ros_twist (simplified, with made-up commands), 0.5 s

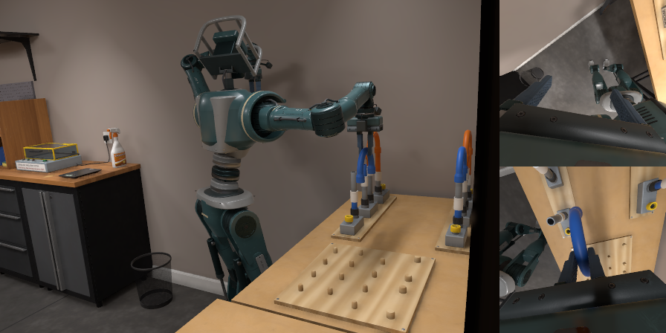R 326 -415 304, 0 -1 -100, 48 -88 1, 20. L 302 269 504, 0 -1 -100, -27 -96 1, 110. Base. Camera -710 -1466 585, 47 86 -21, 87 -49 -8

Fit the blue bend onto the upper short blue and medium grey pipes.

right_twist: {linear: {x: 0.076, y: 0.220, z: 0.073}, angular: {x: -0.01, y: -0.02, z: 0.02}}
right_gripper: {position: 0.000}
left_twist: {linear: {x: 0.000, y: 0.000, z: 0.000}, angular: {x: 0.00, y: 0.00, z: 0.00}}
left_gripper: {position: 0.110}
cmd_vel: {linear: {x: 0.000, y: 0.000}, angular: {z: 0.000}}
